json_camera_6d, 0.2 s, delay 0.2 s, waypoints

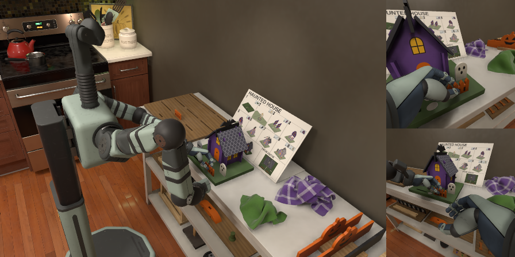R 8 234 1229, -39 26 89, 85 -26 45, 28, tips 13 19 104, 18 59 105, 3 60 106, -10 61 102. L 70 179 1390, 39 91 -13, -87 32 -37, 3, tips 14 -34 104, 19 -49 105, 4 -48 104, -10 -55 102. Base. Camera 943, 3 -84 -54
{"right": {"position": [0.008, 0.234, 1.229], "rotation": [-0.348, -0.930, 0.116, 0.853, -0.263, 0.450], "gripper": 0.028, "thumb": [0.013, 0.019, 0.104], "index": [0.018, 0.059, 0.105], "middle": [0.003, 0.060, 0.106], "ring": [-0.010, 0.061, 0.102]}, "left": {"position": [0.070, 0.179, 1.390], "rotation": [0.296, -0.259, -0.920, -0.873, 0.317, -0.370], "gripper": 0.003, "thumb": [0.014, -0.034, 0.104], "index": [0.019, -0.049, 0.105], "middle": [0.004, -0.048, 0.104], "ring": [-0.010, -0.055, 0.102]}, "base": [0.000, 0.000, 0.000]}

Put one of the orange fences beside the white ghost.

{"right": {"position": [0.008, 0.234, 1.229], "rotation": [-0.351, -0.929, 0.117, 0.854, -0.266, 0.447], "gripper": 0.029, "thumb": [0.013, 0.019, 0.104], "index": [0.018, 0.060, 0.105], "middle": [0.004, 0.060, 0.105], "ring": [-0.010, 0.061, 0.102]}, "left": {"position": [0.070, 0.180, 1.391], "rotation": [0.293, -0.264, -0.919, -0.874, 0.316, -0.370], "gripper": 0.005, "thumb": [0.014, -0.034, 0.104], "index": [0.019, -0.052, 0.105], "middle": [0.004, -0.050, 0.104], "ring": [-0.010, -0.057, 0.102]}, "base": [0.000, 0.000, 0.000]}
